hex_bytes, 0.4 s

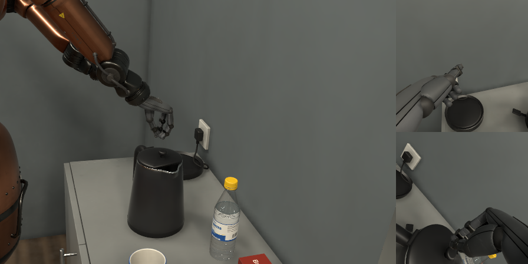R -58 459 1046, 9 100 4, 93 -9 34, 0, tips 12 33 105, 18 40 105, 4 41 105, -10 42 102. L -183 475 1315, 40 71 -58, -86 7 -50, 0, tips 54 -80 67, 20 -68 88, 4 -70 93, -11 -66 89. Camera 725, 4 39 92, 100 -9 0

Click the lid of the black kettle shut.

72381195A800800800FFF80080080080080080080080080080080080083085196B84C9D17B6FFF800800800800800800800800800800800800
